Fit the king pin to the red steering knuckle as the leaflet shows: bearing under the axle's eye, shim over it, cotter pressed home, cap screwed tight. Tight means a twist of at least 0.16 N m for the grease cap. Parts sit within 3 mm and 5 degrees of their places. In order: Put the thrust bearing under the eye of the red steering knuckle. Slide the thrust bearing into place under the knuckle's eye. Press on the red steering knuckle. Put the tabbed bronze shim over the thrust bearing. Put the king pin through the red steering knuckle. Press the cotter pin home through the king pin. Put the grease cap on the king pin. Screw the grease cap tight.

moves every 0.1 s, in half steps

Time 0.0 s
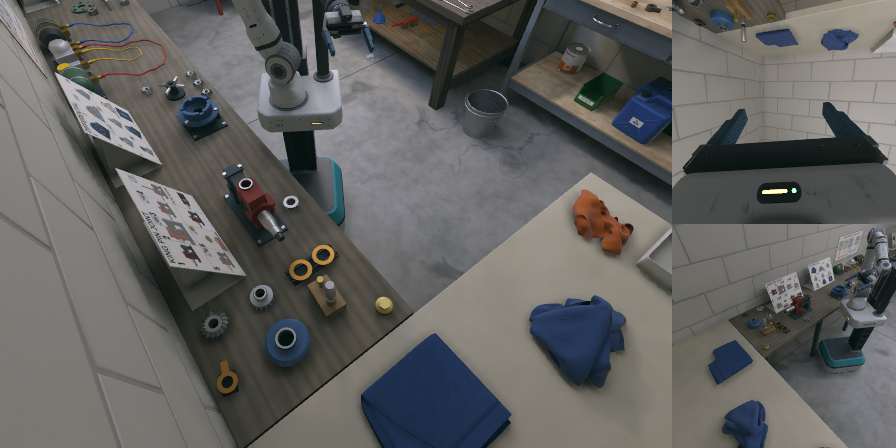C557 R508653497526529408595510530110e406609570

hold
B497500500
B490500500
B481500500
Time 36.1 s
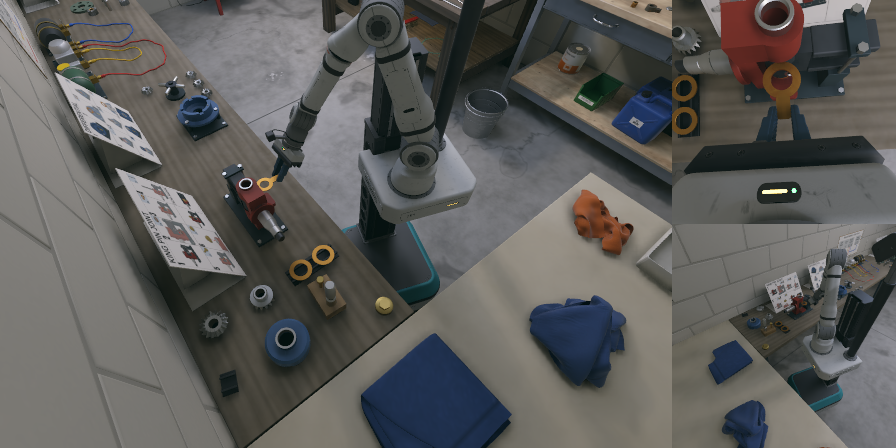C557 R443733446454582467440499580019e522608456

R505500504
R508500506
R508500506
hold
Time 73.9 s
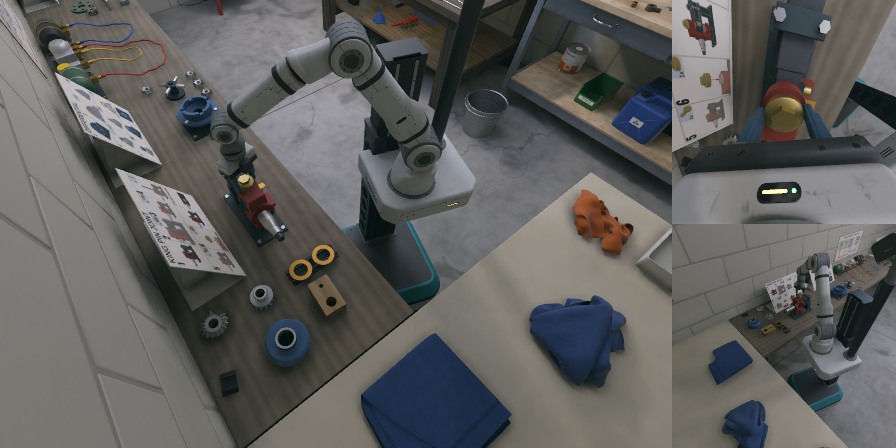C557 R422721430499600500568500574055e503618441

R501504498498628499500
R501504498500630500500
R501504498500630500500
R501504498500628500500
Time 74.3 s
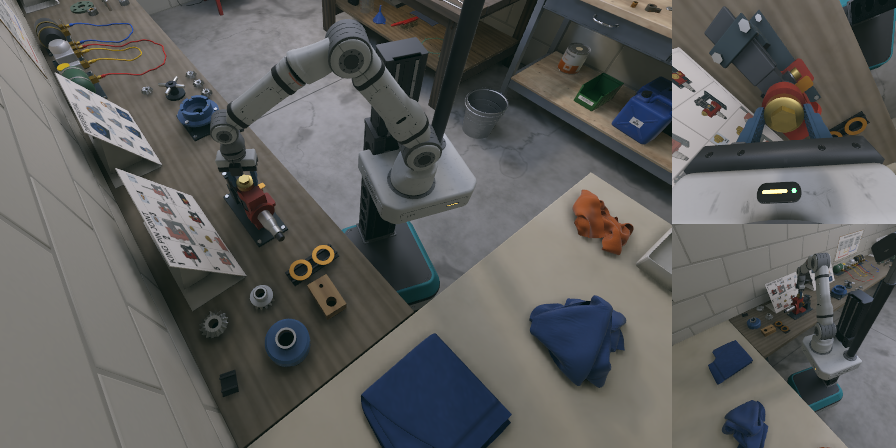C557 R422721430500600500600500493055e503618441

R501504498500628500500
R501504498500628500500
R500504497500630500500
R500504497499622502500
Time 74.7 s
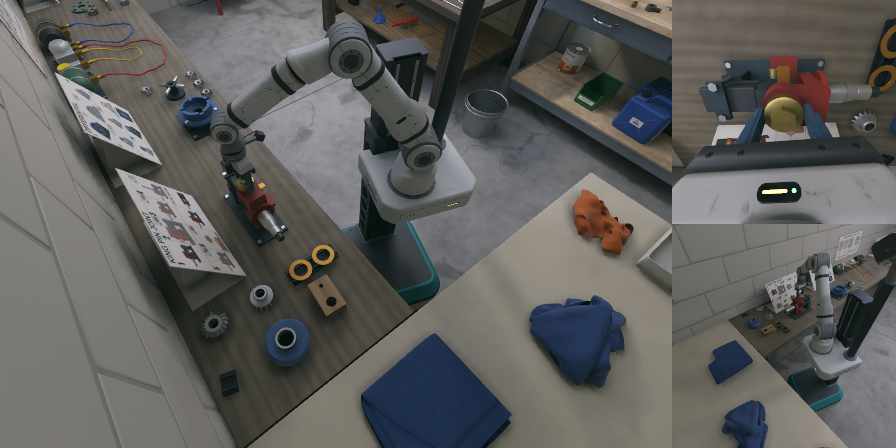C557 R422721430500600500557500418055e503618441

R500502497499578502500
R500502497500532500500
hold
hold
R500498500
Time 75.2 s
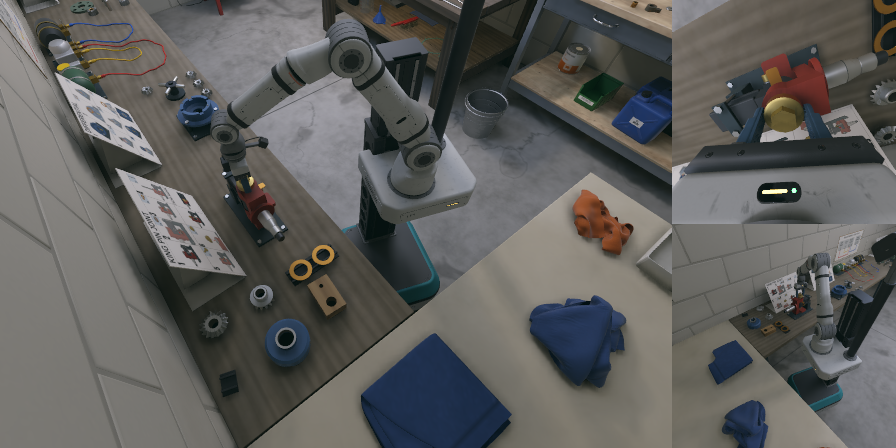C557 R422721430499600500536500407055e503618441

hold
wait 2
R500500500500500500510
R500500500500500500508
hold
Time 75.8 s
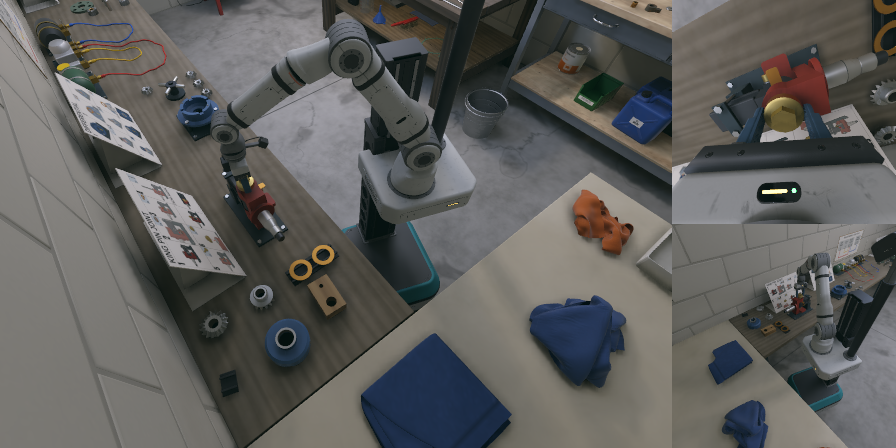C557 R422721430499600500536500407055e503618441

hold
R500500500500496500500
R501500498500460500500
R501500498500414500500
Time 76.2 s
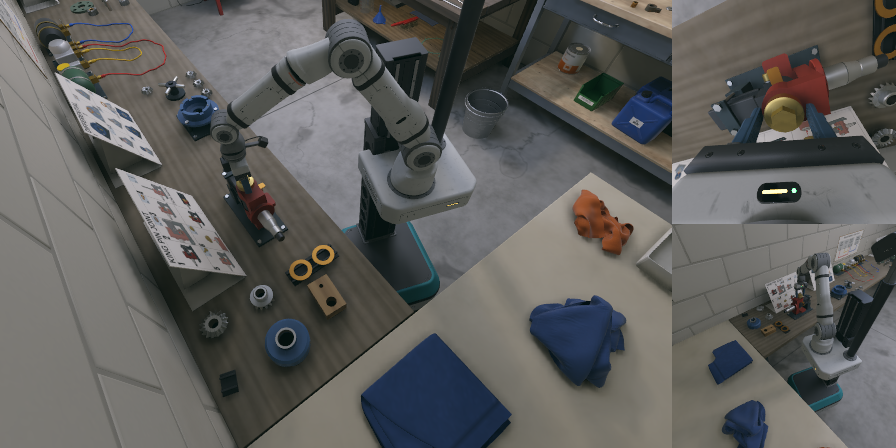C557 R422721430499600500545500411063e503618441

R501500498500382500500
R500500500500374500500
R500500500500372500500
R500500500500374500500
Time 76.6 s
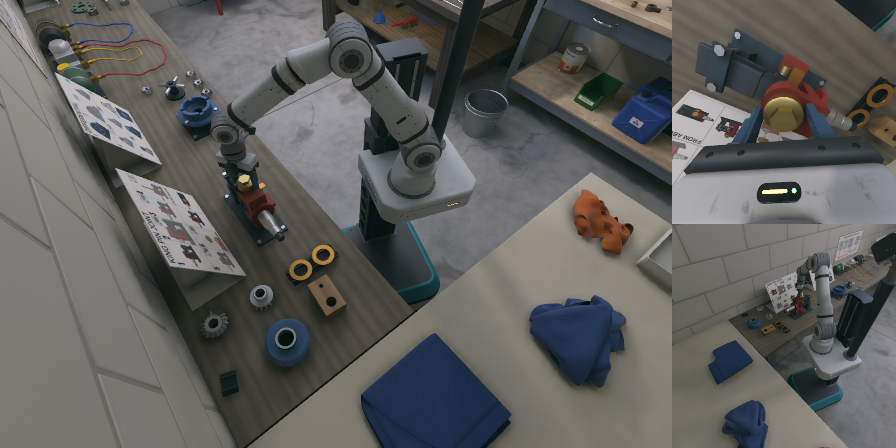C557 R422721430499600500597501475063e503618441

R500500500500374500500
R500500500500372500500
R500500500500372500500
R500500500500374500500
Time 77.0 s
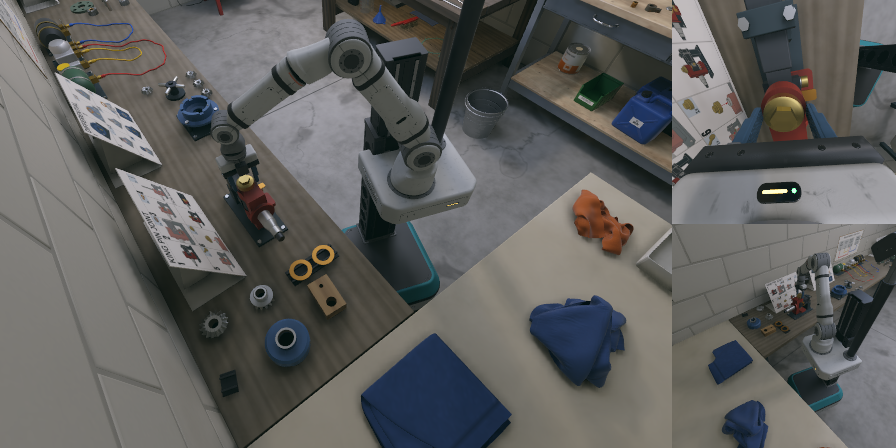C557 R422721430499600500580501560063e503618441

R500500500500374500500
R500500500500372500500
R500500500500372500500
R500500500500372500500
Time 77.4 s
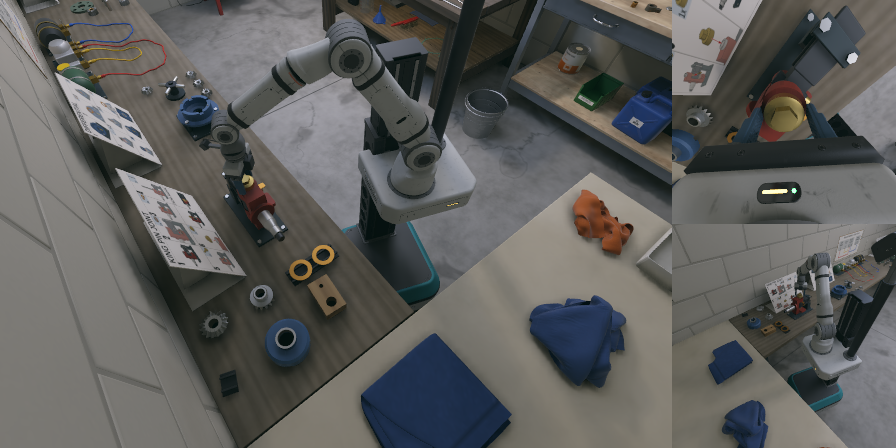C557 R422721430499600500503500600063e503618441

R500500500500374500500
R500498500502374501500
R500498500502374501500
R500500500500372500500
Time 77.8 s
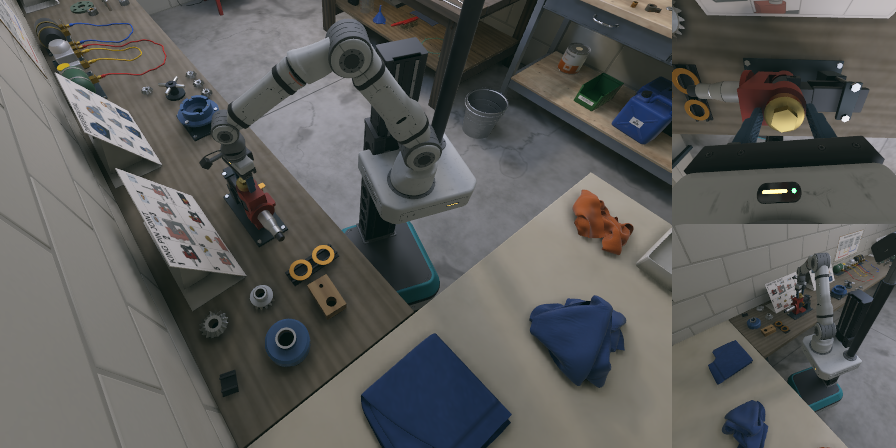C557 R422721430499600500424499565063e504618441

R498500499501372498500
R498500499500372500500
R501500498500374500500
R502500501500374500500
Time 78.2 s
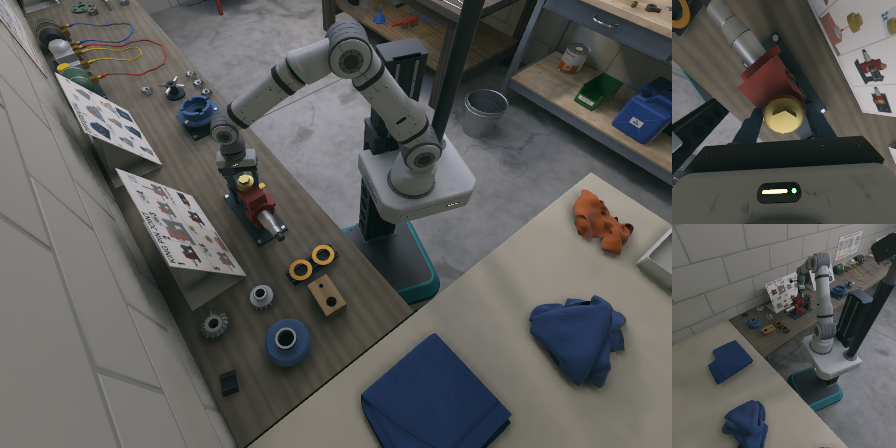C557 R422721430499600500402499480063e503618441

R500500500500372500500
R500500500500372500500
R500500500500374500500
R500498500500376500487
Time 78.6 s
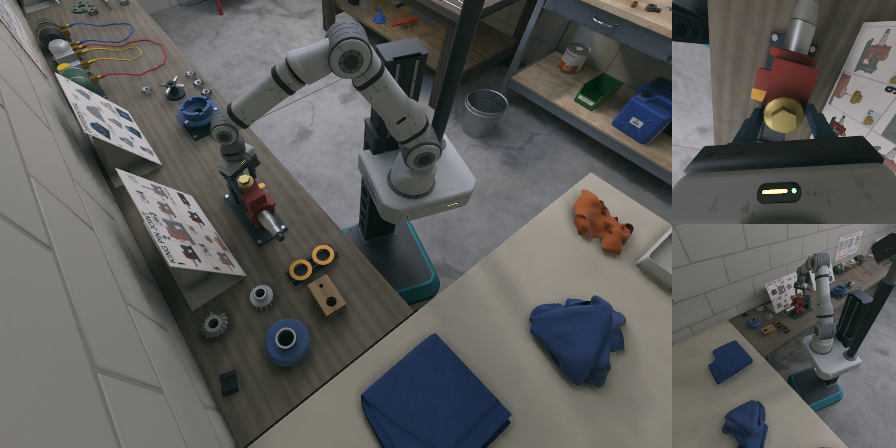C557 R422721430500600500454500411063e503618441

R500498500500414500500
R500500500500460500500
hold
hold
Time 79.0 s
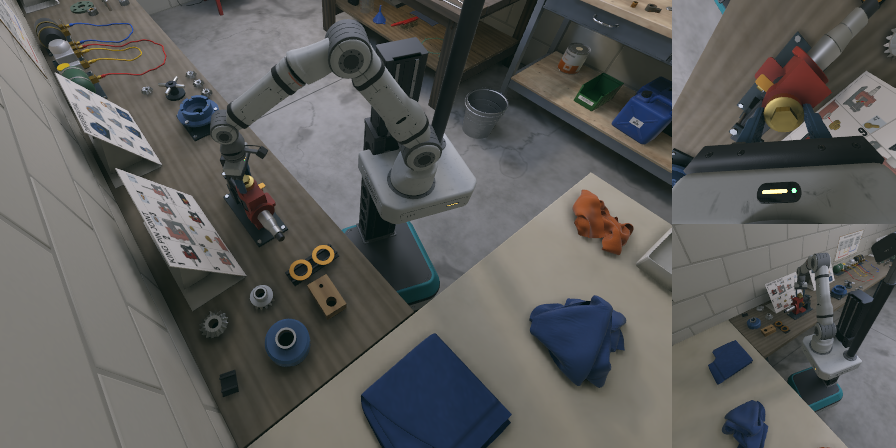C557 R422721430500600500492500400054e503618441

hold
R501500498499504502495
R501500498499542502500
R501500498500588500500
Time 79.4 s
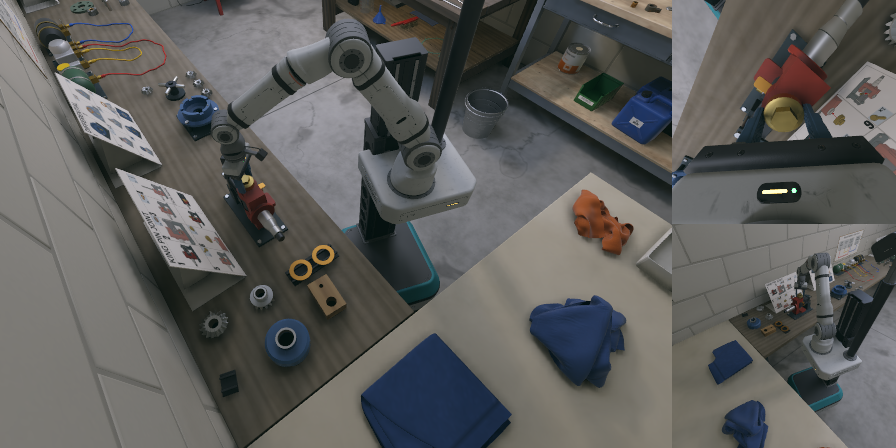C557 R422721430499600500474500404054e504618441

R501500498498618499500
R501500498498628499500
R501500498500630500500
R501500498500628500500
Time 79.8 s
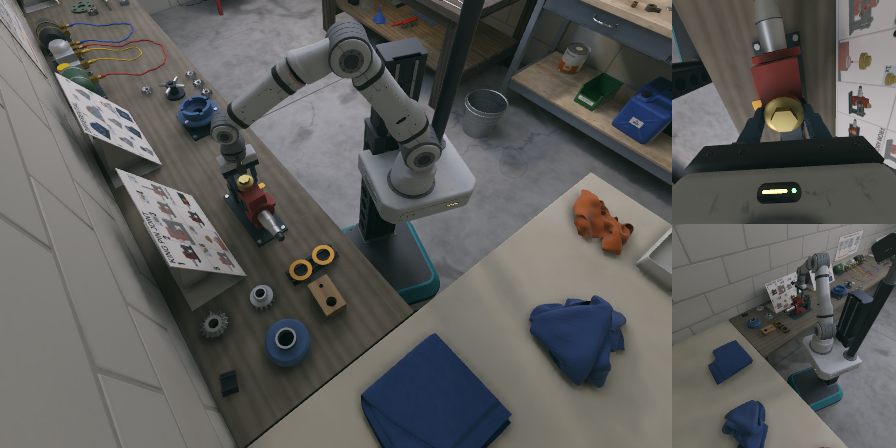C557 R422721430499600500408499460054e503618441

R501500498500626500500
R501500498500626500500
R501500498500628500500
R501500498499628502500
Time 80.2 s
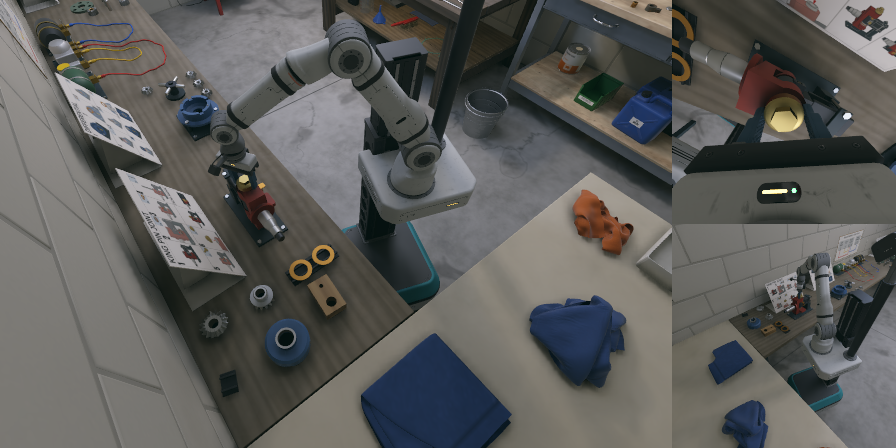C557 R422721430500600500411499546054e503618441

R501500498499628502500
R501500498500626500500
R501500498500626500500
R501500498500628500500
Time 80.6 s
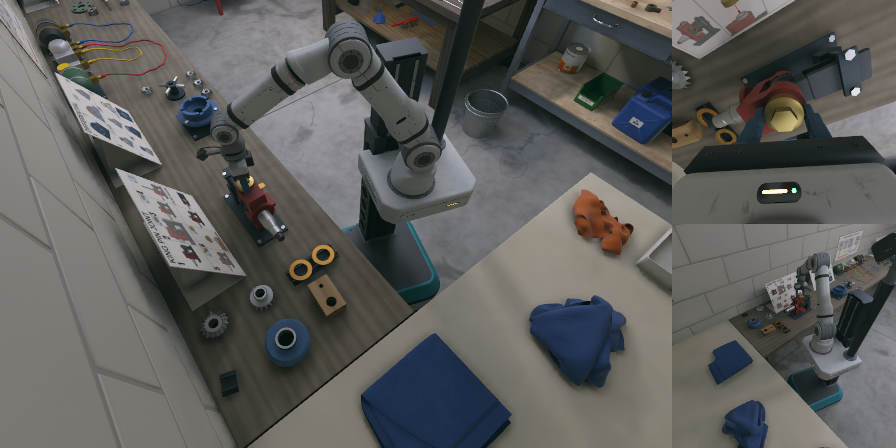C557 R422721430499600500481500598054e503618441

R501500498500628500500
R501500498500628500500
R501500498500628500500
R501500498500626500500
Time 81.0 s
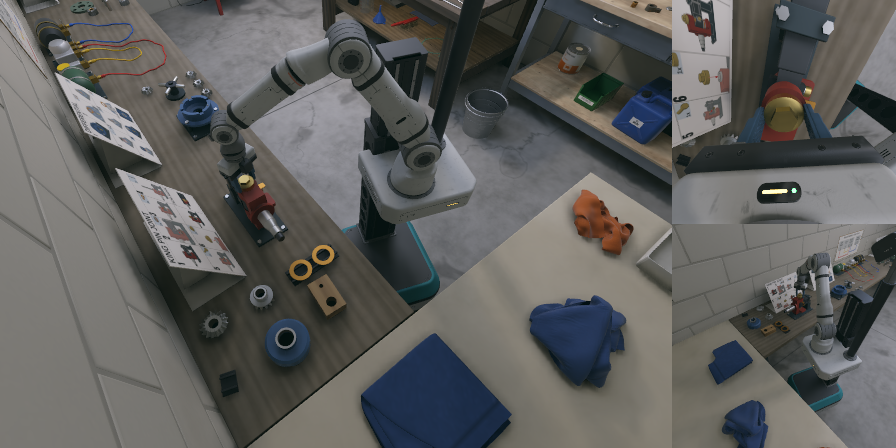C557 R422721430500600500565500576054e503618441

R501500498500626500500
R501500498500628500500
R501500498500628500500
R501500498500628500500
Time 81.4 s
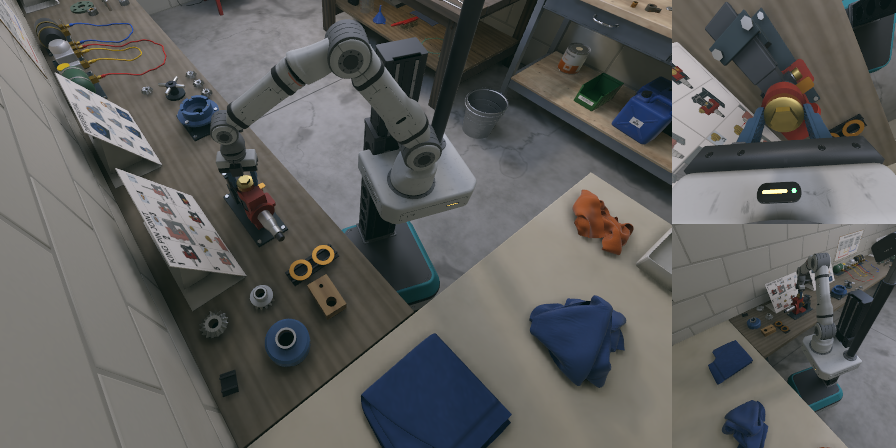C557 R422721430500600500600500497054e503618441

R501500498500626500500
R501500498500626500500
R501500498500628500500
R501500498500624500500
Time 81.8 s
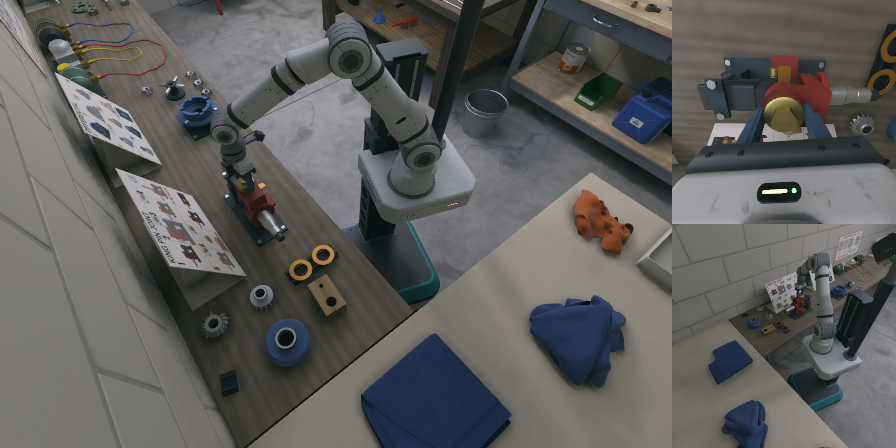C557 R422721430500600500560500420054e503618441

R501500498500588500500
R501500498500540500500
hold
hold
R501500498500498500510
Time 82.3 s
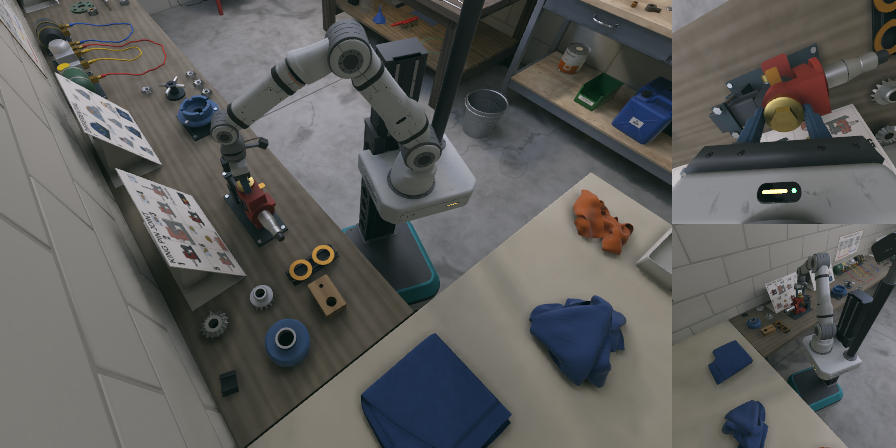C557 R422721430500600500535500406054e503618441

R501500498500498500509
hold
hold
R500500500500496500500
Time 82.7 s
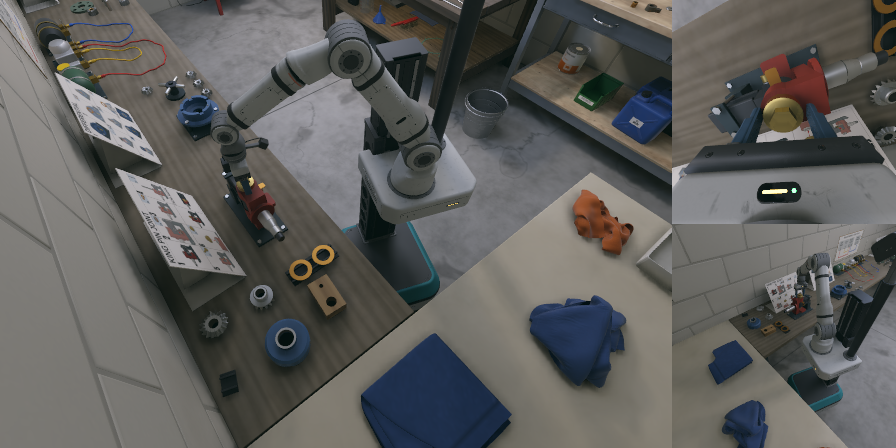C557 R422721430500600500536500407063e503618441

R500500500500460500500
R500500500500412500500
R500500500500382500500
R500500500500374500500
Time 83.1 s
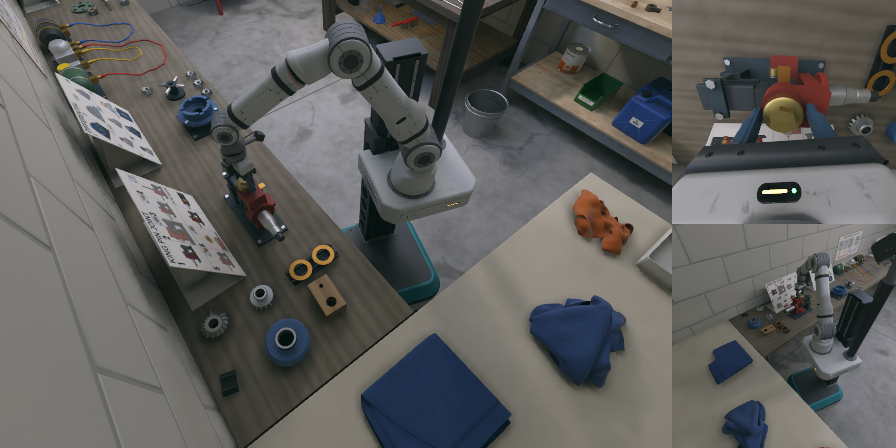C557 R422721430500600500576500436063e503618441

R500500500500372500500
R500500500500372500500
R500498500500374500500
R500498500500374500500
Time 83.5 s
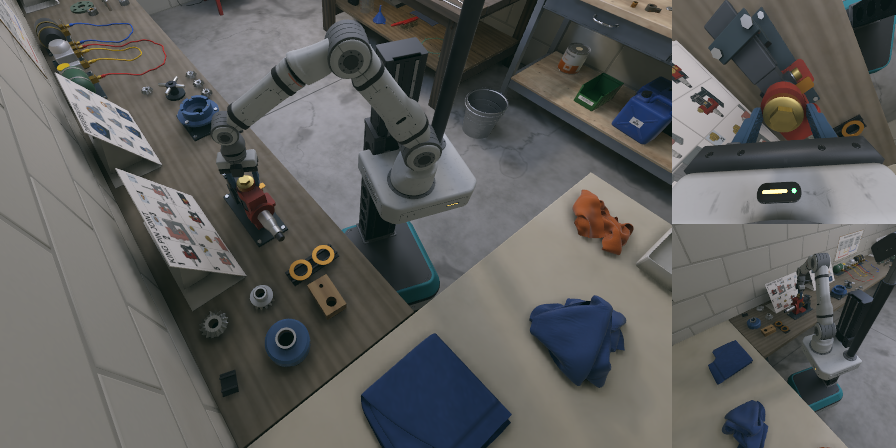C557 R422721430500600500598500520063e503618441

R500500500500372500500
R500500500500372500500
R500500500500374500500
R500500500500374500500
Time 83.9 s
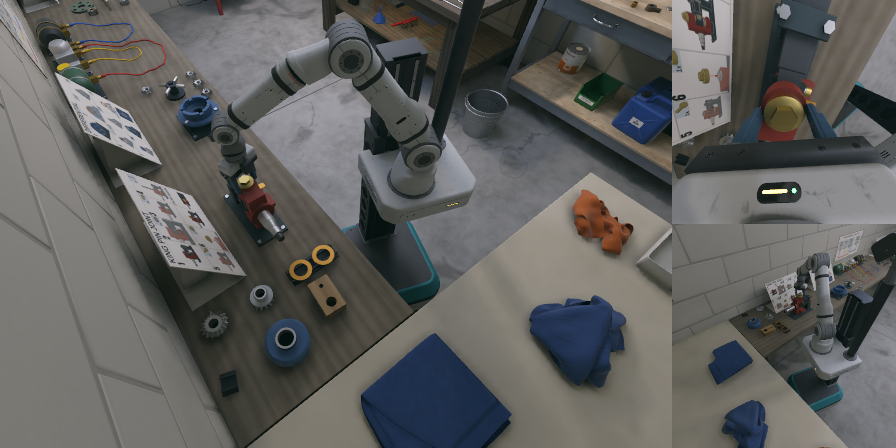C557 R422721430499600500546500589063e503618441

R500500500500372500500
R500500500500372500500
R500500500500372500500
R500500500500374500500
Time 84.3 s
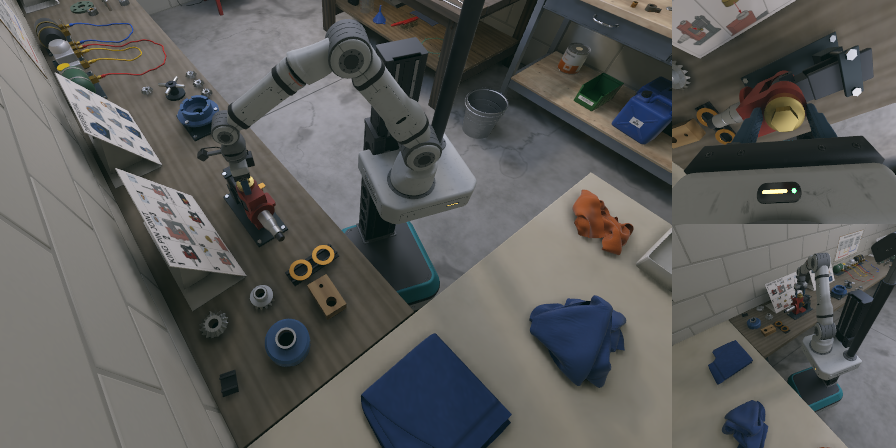C557 R422722430499600500459500591063e503618441

R498498499500374500500
R500498500502372501500
R500500500502372501500
R500500500500372500500
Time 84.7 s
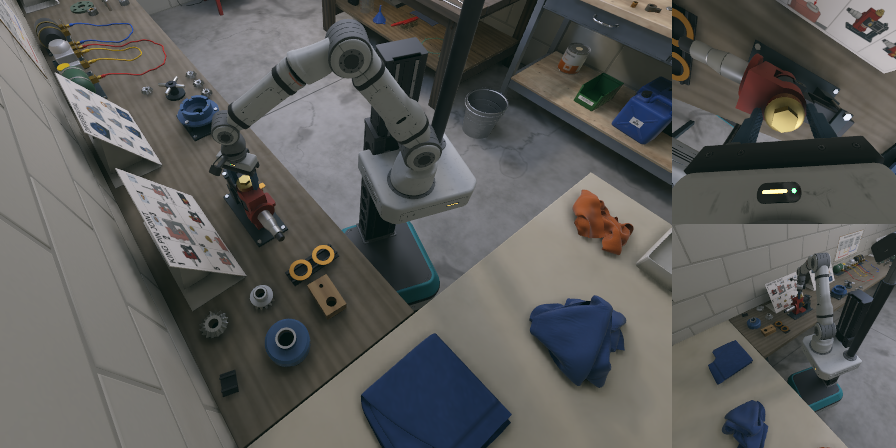C557 R422721430499600500403499524063e503618441

R500500500500374500500
R500500500500374500500
R500500500500372500500
R500500500500372500500
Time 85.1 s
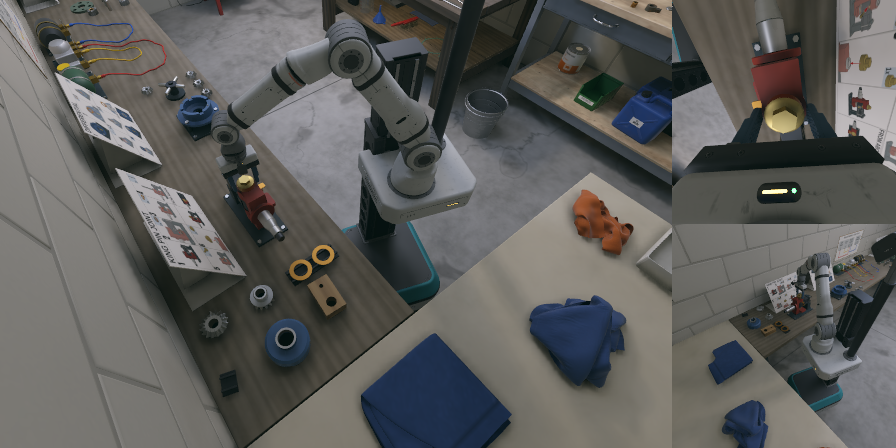C557 R422721430499600499420499439063e503618441

R500500500500372500500
R500498500500376500487
R500498500500414500500
R500500500500462500500
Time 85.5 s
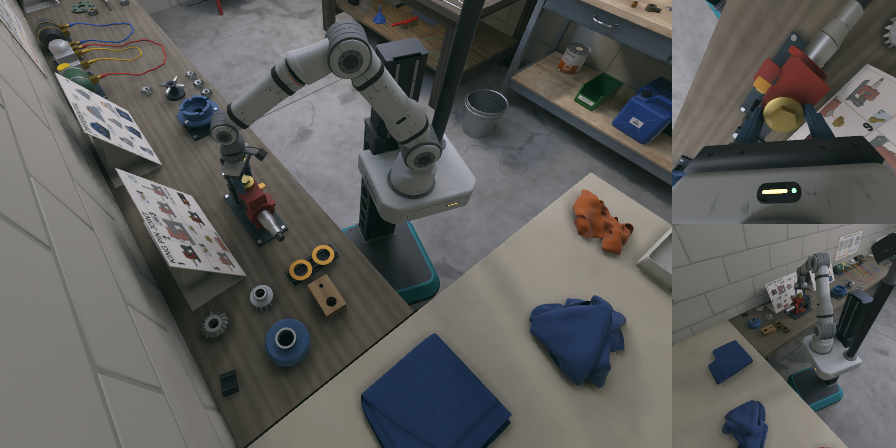C557 R422721430500600500488500401055e503618441

hold
R501500498500502500500
R501500498500540500500
R501500498500588500495
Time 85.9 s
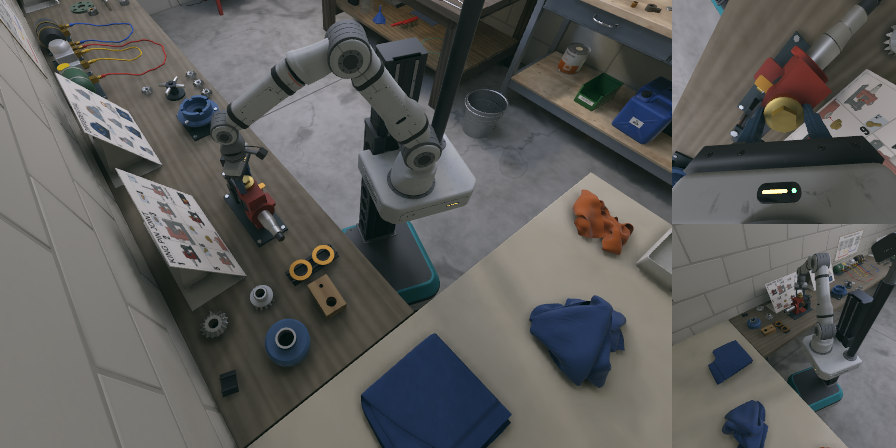C557 R422721430500600500483500401054e503618441

R501500498500620500500
R501500498500628500500
R501500498500628500500
R501500498500628500500
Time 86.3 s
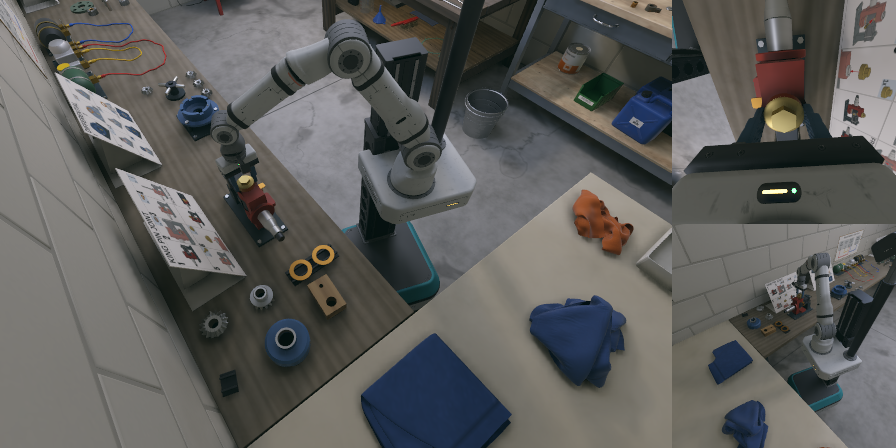C557 R422721430499600500414499449054e503618441

R501500498500628500500
R501500498500628500500
R501500498500628500500
R501500498500628500500
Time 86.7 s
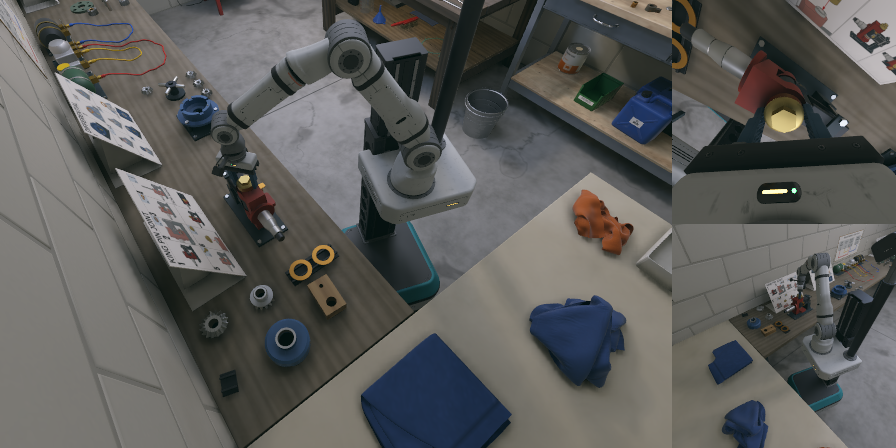C557 R422722430499600500406499535054e503618441

R501500498500628500500
R501500498500628500500
R501500498500630500500
R501500498500630500500
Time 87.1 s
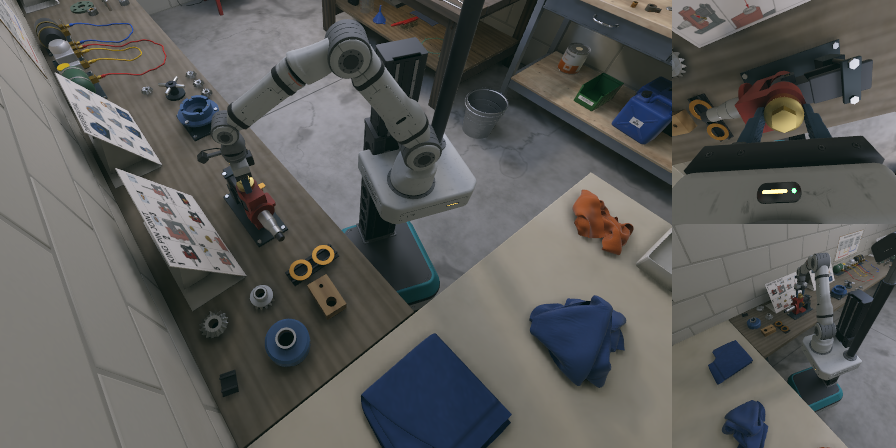C557 R422722430499600500469500595054e503618441

R501500498500628500500
R501500498500628500500
R501500498500628500500
R501500498500628500500
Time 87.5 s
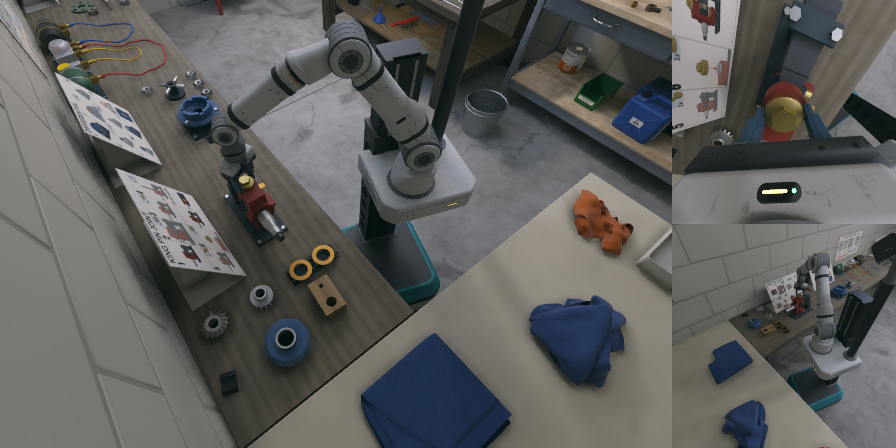C557 R422722430499600500556500583054e503618441

R501500498500628500500
R501500498500628500500
R501500498500628500500
R501500498500628500500
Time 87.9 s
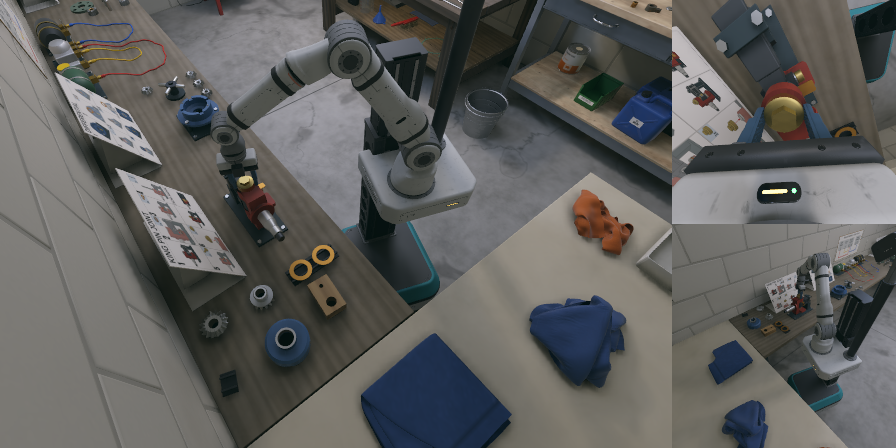C557 R422722430500600500600500509054e503618441

R501500498500628500500
R501500498500628500500
R501500498500630500500
R501500498500626500500
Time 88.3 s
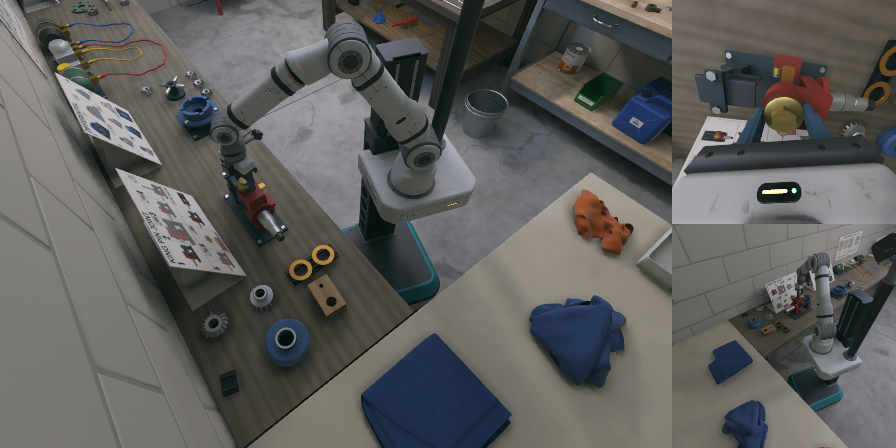C557 R422722430500600500569500427054e503618441

R501500498500588500500
R501500498500540500500
hold
hold
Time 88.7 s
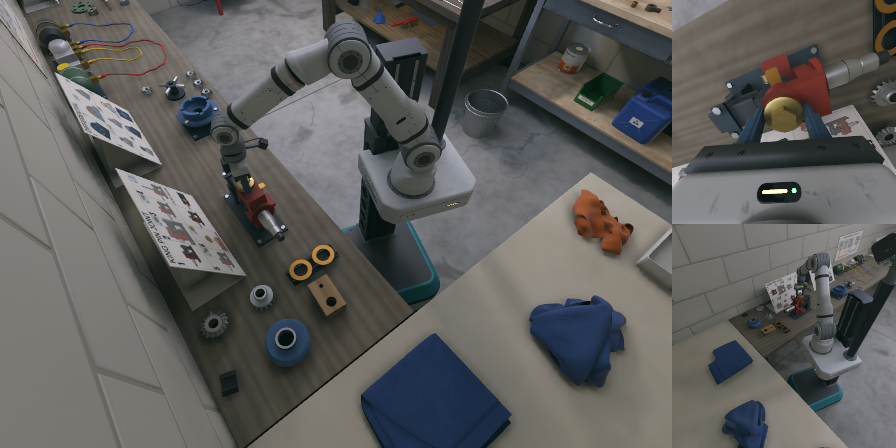C557 R422722430500600500536500407054e503618441

R501500498500500500510
R501500498500500500509
hold
hold
R500500500500498500500
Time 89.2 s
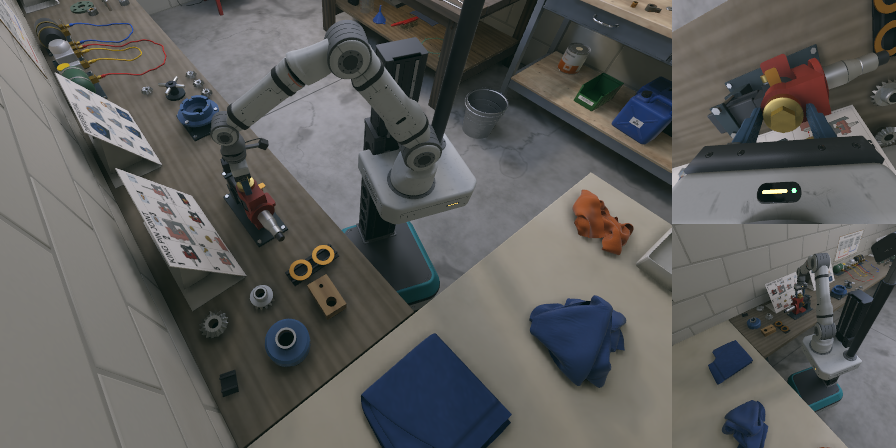C557 R422722430500600500536500407063e503618441

R500500500500466500500
R500500500500426500500
R500500500500402500500
R500500500500396500500
